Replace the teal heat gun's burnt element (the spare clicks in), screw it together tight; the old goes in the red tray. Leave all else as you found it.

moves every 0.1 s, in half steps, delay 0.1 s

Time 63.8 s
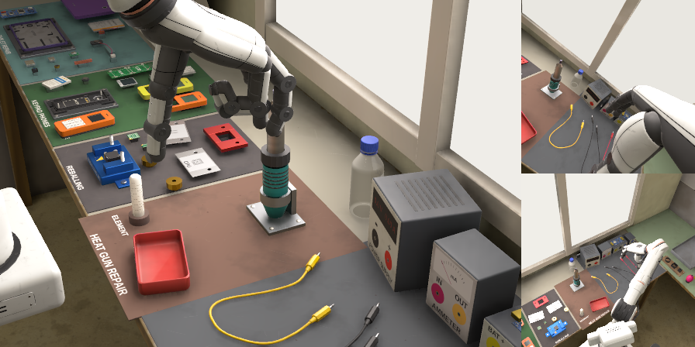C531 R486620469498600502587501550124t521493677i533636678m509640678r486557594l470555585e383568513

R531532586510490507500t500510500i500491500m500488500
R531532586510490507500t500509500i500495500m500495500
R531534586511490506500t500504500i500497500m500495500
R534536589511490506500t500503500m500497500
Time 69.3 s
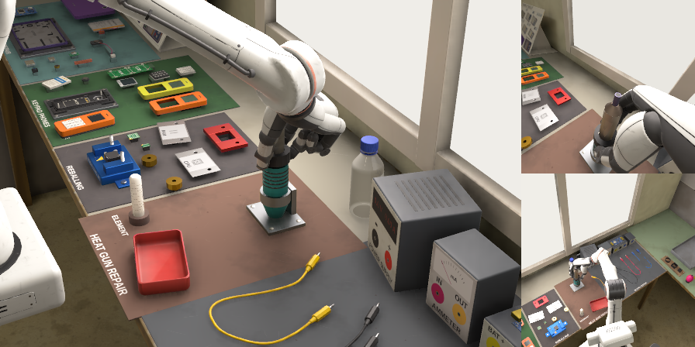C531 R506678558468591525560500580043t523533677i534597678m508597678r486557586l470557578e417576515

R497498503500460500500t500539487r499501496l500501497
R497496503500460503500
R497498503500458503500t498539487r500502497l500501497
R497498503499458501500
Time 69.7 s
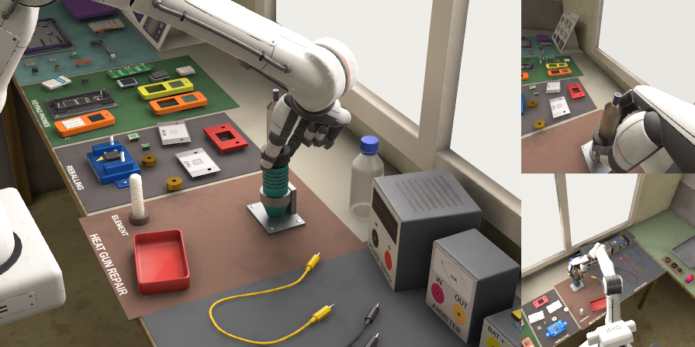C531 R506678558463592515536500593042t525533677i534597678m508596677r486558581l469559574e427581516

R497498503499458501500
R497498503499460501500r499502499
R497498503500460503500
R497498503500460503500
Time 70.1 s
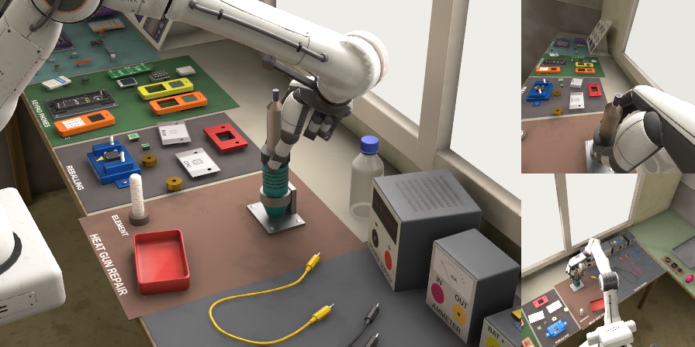C531 R506678559460592503506500600042t522533677i534597678m508597678r486560580l469559572e436588518

R497498503499464501500
R496498501499478501500
hold
hold
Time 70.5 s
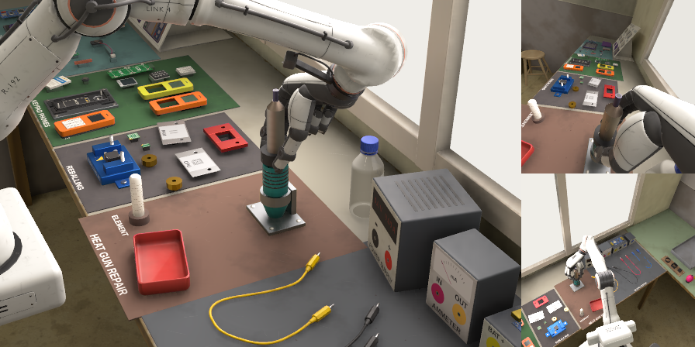C531 R506678559461592493482500598042t521533676i534597678m508597678r485561579l469559572e442594522

Rt502530492i498484496m500485495
R497496497t500510498i499495499m500495499
Rt500499500i500501500m500501500
R499496499500500503500t500499500i500501500
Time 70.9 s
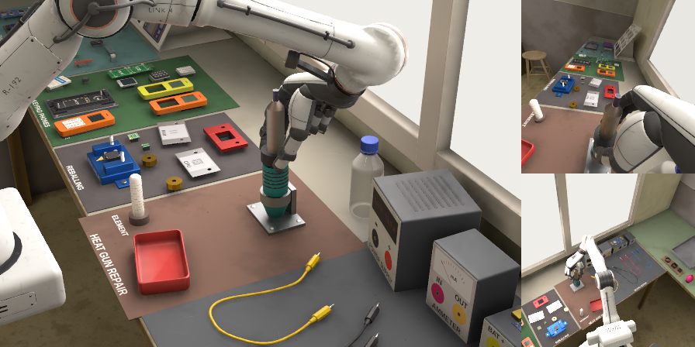C531 R506678559460591492481500598044t521533677i534598678m508598678r485561579l469559572e443594522

R504498499498500513500t501498500i500501500m500501500
R506500503496500523500t501498500i500502500m500501500
R488500517495500518500t500495500i500505500m500504500r500499502l500499502
R471498527t500491500i500511500m500510500
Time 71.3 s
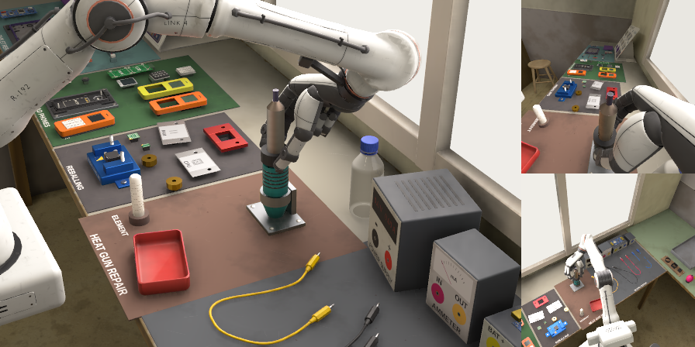C531 R506678559451587491481500598050t521529677i534600678m508600678r485561579l469559572e447599522

R501496527t501490500i500511500m500512500r500497508l501497507
R543496528r500498506l501499504
R548498545t500500499l501498507
R522500567t499504499m501500499r500500503l501499506
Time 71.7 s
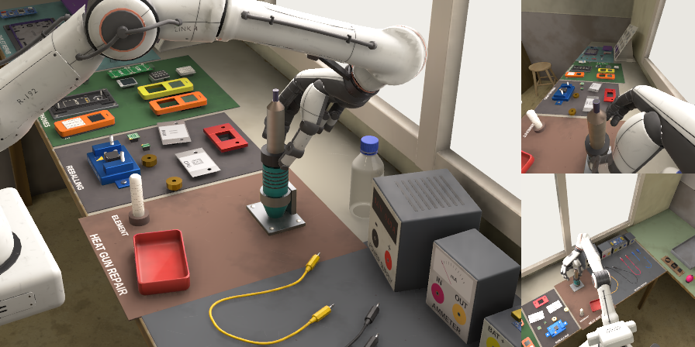C531 R509678565450586490481501598077t522514677i534612678m508613678r486558587l469557578e451604525

R478498567t499506500
R453498555t501510500r500500503
R478500538503502500500t508511501r500500503l501500501
R519504515t516511501r500500503l501500501
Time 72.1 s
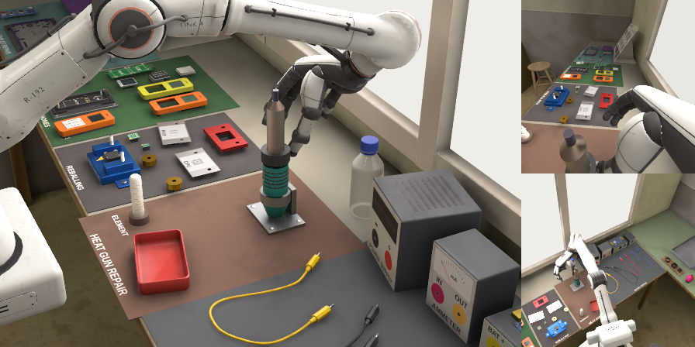C531 R507677578450586488479501598073t511518675i534612678m509612678r486558590l469556584e451605531

R545500460t509504501r500500503
R536498416t501499500r500499502
R494498406
R451498419t498496500
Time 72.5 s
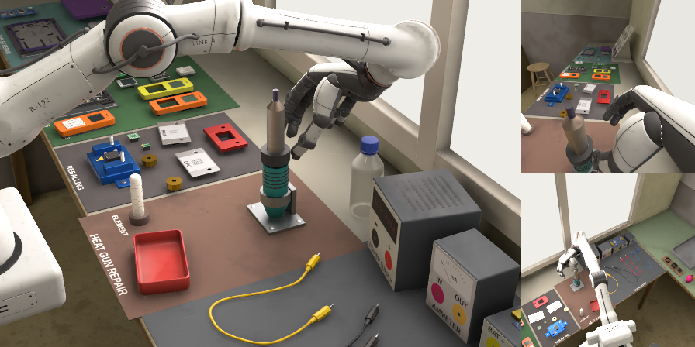C531 R514678568450586490481500598068t523523676i534612678m509612678r486557594l470556585e455612528

R435496460
R443494507
R485496528
R537498525
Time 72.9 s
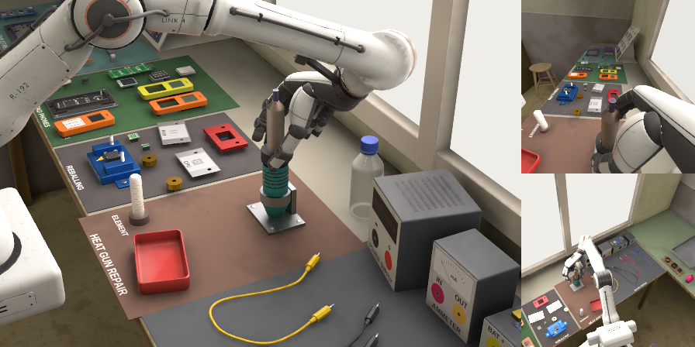C531 R502677562450586491481500598072t522519677i534612678m509612678r486557594l470556585e447599523

R553500538
R532498563t498506500
R489498570t498507500
R454498562t500510500
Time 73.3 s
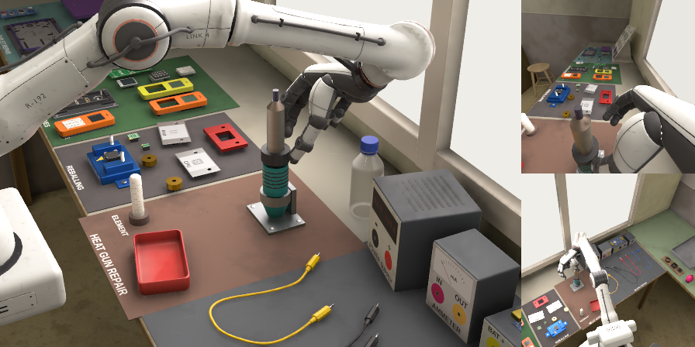C531 R511677571449586490481500598077t518514676i534612678m509612678r486557594l470556585e453608527

R468500541t506511500
R511500523t514509501
R542500477t509502501
R543500429t502497500
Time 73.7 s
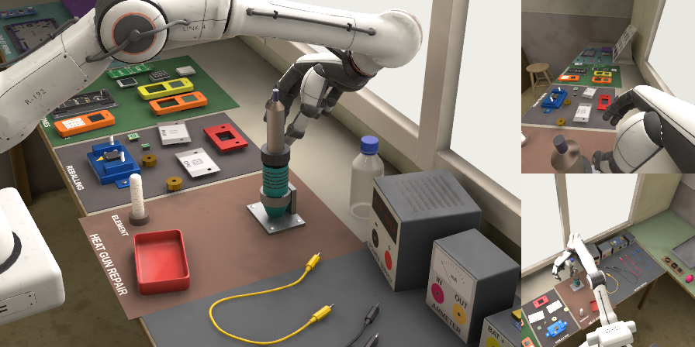C531 R510677579450586489480500598066t522525676i534613678m509612678r486557594l470556585e452608532

R508498407t499495500
R462498415t498495500
R435496449
R438494492
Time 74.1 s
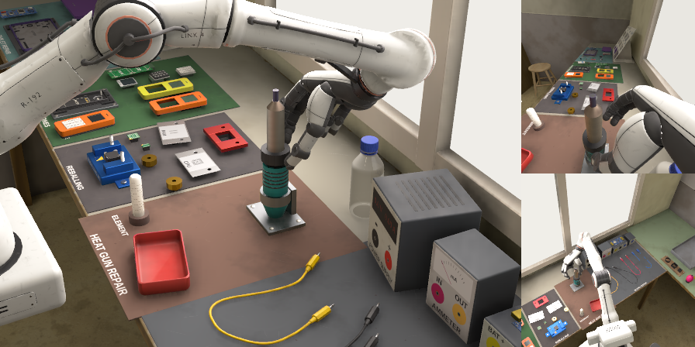C531 R509677561450586491482499598070t522521677i534612678m509612678r486557594l470556585e452606524

R471496522
R523498528
R550498533
R539498556t498505500
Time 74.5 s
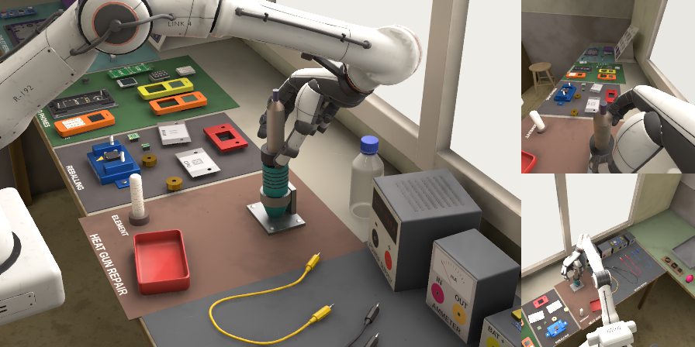C531 R508677564450586491481500598076t523516677i534612678m509612678r486557594l470556585e449601524

R504498571t498507500
R463498565t500509500
R458500548t504510500
R495500530t513510500
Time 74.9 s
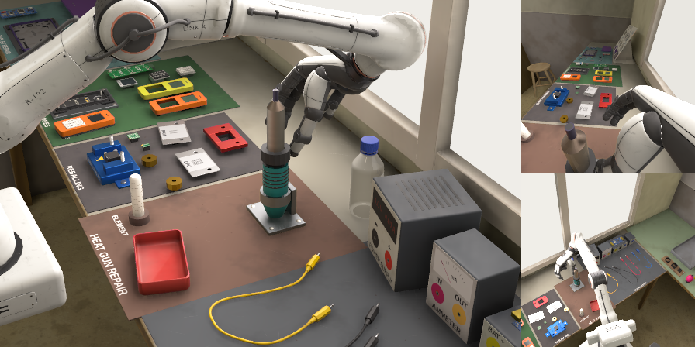C531 R508676576450586489480501598073t509519676i534613678m509612678r486557594l470556585e452606530

R536500494t512504500
R546500443t503499500
R518500411t499496501
R474498412t498495501
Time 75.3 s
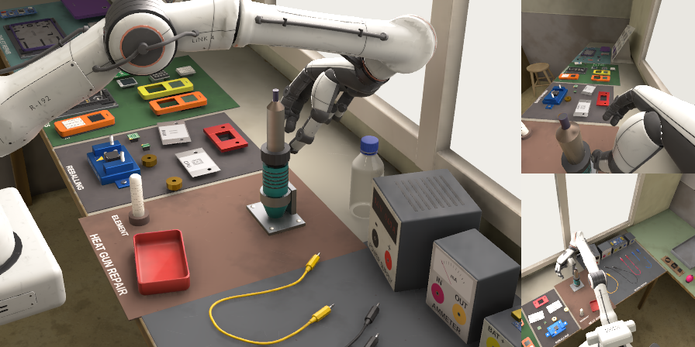C531 R514677571450586490481500598067t523525676i534612678m509612678r486557594l470556585e455612529

R447498432
R459496462t499499500
R485498490
hold
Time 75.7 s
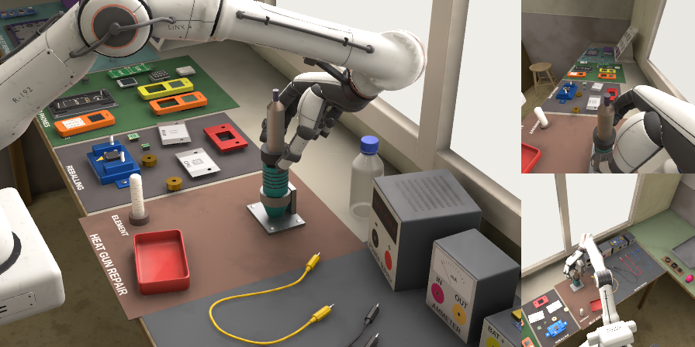C531 R506677559450586491482499598071t522521677i534612678m509612678r486557594l470556585e449601522

hold
R477498516
R467498529
R502496528
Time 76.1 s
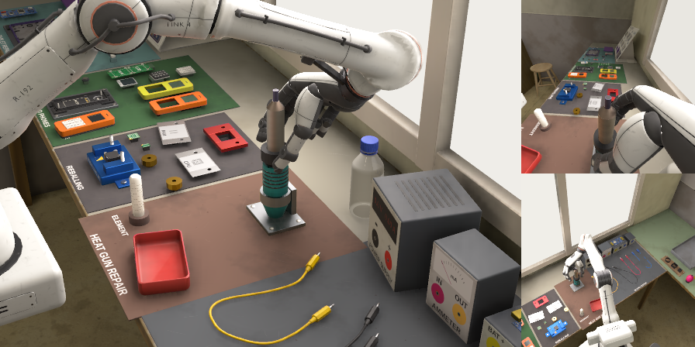C531 R504677561449586491481500598071t521520677i534613678m509612678r486557594l470556585e448600523

R546498525
R551500545
R522498567t499507499
R478498567t500508499
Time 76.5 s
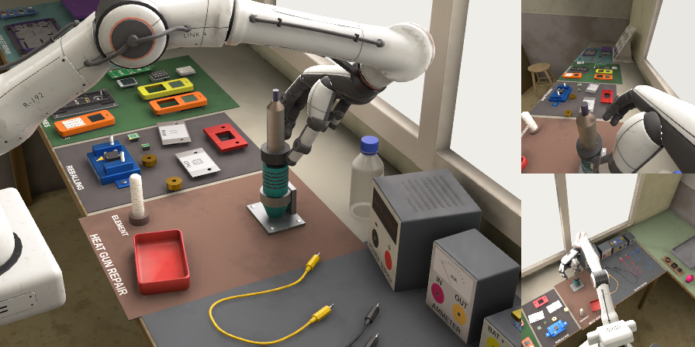C531 R511677569449585490481500598077t520515677i534612678m509612678r486557594l470556585e453607526

R452500554t503509499
R479498536t509508500
R525496509t511503501
R548500460t503499501
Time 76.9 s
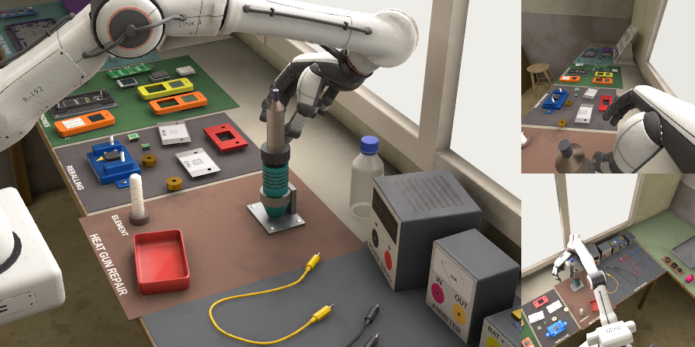C531 R508676579450586489480501598067t521524676i534613678m509612678r486557594l470556585e451606531

R538502418t499496501
R496498408
R454498422
R436496458
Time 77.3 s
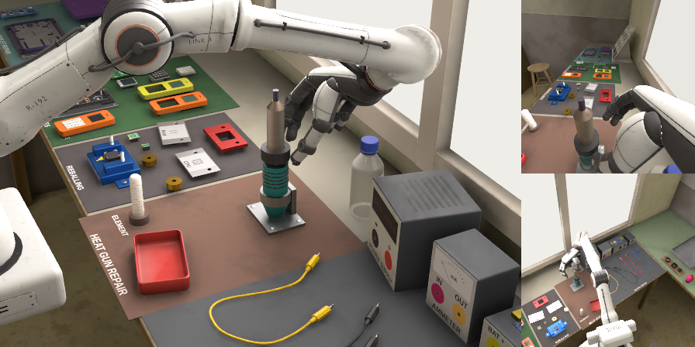C531 R512677564449586491481499598070t522521677i534613678m509612678r486557594l470556585e454610526

R443494501
R482496525
R533498524
R551498537
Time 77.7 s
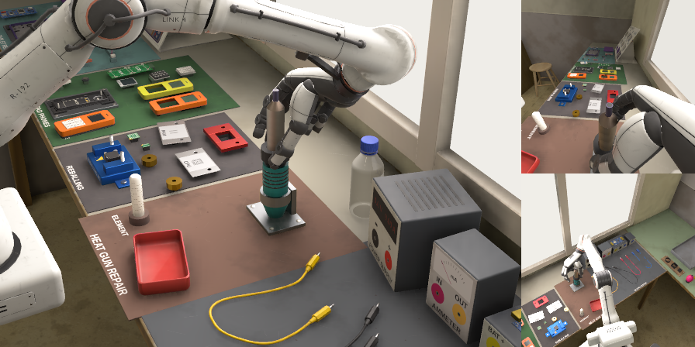C531 R505676563450586490481500598076t523516677i534613678m509612678r486557594l470556585e447599524

R536498562t498506499
R495498571t499507499
R456500561t501509499
R463498543t505509500
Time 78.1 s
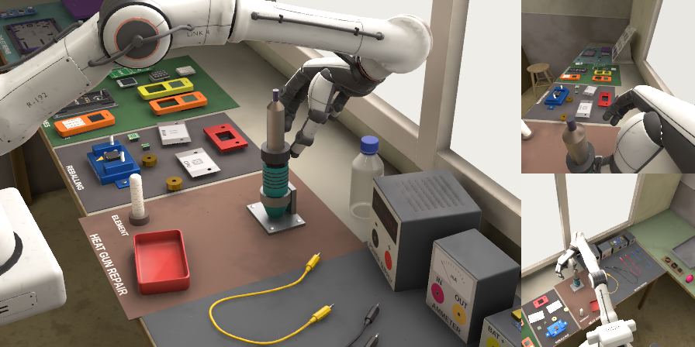C531 R510676574450586489480500598075t513516676i534613678m509612678r486557594l470556585e453608529

R506498527t512506501
R542498483t508501501
R546502432t502497501
R513500408t499496500
